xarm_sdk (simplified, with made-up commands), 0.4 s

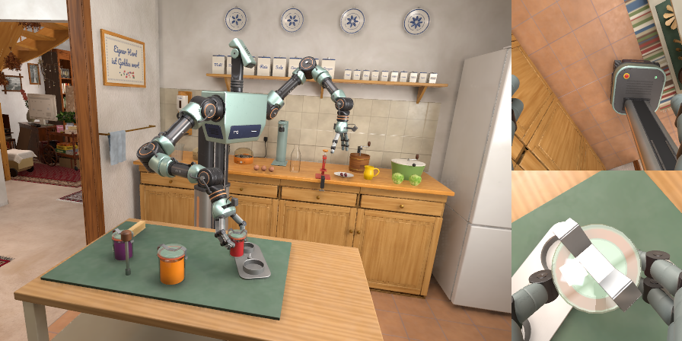R 519 -462 126, 59 -1 -81, -2 -100 0, 45, tips 0 -32 145, 12 30 147, -12 30 147. L 457 376 346, 0 0 -100, 0 -100 0, 126, tips 0 75 145, 12 -74 147, -12 -74 147. Base. Camera 1171 -1165 604, -62 75 -24, 76 65 5
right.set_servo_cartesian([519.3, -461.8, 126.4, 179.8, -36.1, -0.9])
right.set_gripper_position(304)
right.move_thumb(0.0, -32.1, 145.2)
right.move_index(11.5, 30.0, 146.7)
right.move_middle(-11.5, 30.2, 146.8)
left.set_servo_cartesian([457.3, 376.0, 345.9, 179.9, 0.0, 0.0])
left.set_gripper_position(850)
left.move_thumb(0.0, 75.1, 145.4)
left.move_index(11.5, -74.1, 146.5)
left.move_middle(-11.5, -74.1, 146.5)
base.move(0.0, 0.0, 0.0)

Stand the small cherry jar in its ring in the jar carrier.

right.set_servo_cartesian([500.5, -380.3, 125.2, 180.5, -36.1, 10.7])
right.set_gripper_position(203)
right.move_thumb(0.0, -14.7, 140.6)
right.move_index(11.5, 16.3, 143.7)
right.move_middle(-11.5, 16.2, 143.7)
left.set_servo_cartesian([457.2, 376.2, 345.9, 179.9, -0.1, 0.0])
base.move(-0.1, 0.0, 0.0)
